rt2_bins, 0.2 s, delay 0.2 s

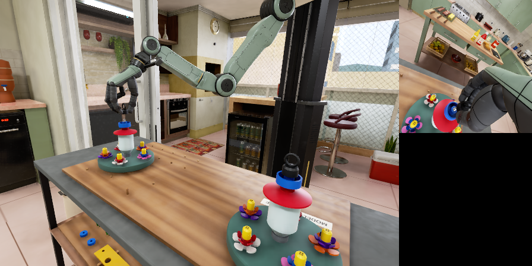R 744 24 227, 0 -1 -100, 96 29 0, 19, tips 20 36 148, 31 74 150, 8 74 150, -13 51 67. Base. Camera 725 826 345, -33 -91 -26, -94 33 3

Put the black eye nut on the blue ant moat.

0 128 128 128 128 128 128 246 128 128 128 128 128 128 128 128 128 128 128 128 128 128 128
